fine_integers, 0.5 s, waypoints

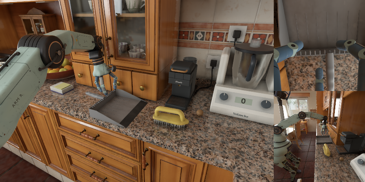R 630 120 988, 0 -22 -98, -84 52 -12, 73, tips 0 -44 147, 38 22 146, -40 23 147. Camera -37 -436 1418, 77 43 -46, 47 -88 -4
62962,11977,98791,14531,-26487,2918,7332,0,-4351,14664,3809,2198,14635,-4033,2313,14670

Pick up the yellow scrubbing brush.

61965,6196,103097,10712,-29543,2595,7210,0,-4369,14666,3856,2264,14654,-3890,2240,14643
